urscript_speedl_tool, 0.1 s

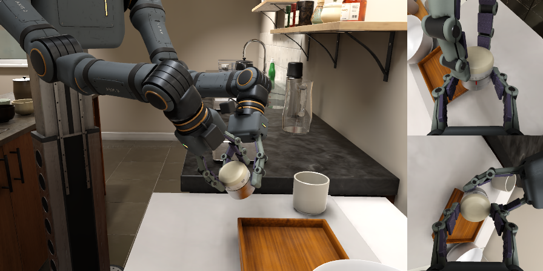R 54 258 641, 49 79 37, 69 -61 40, 61. L 79 287 664, -17 79 -59, -80 24 55, 61. Camera 380, 0 28 96, 100 0 0

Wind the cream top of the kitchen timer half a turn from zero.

speedl(in_tool([0.000, 0.000, 0.000, 0.00, 0.00, 0.00]), a=5) # right
rq_move(68) # right
speedl(in_tool([0.000, 0.000, 0.000, 0.00, 0.00, 0.00]), a=5) # left
rq_move(132) # left
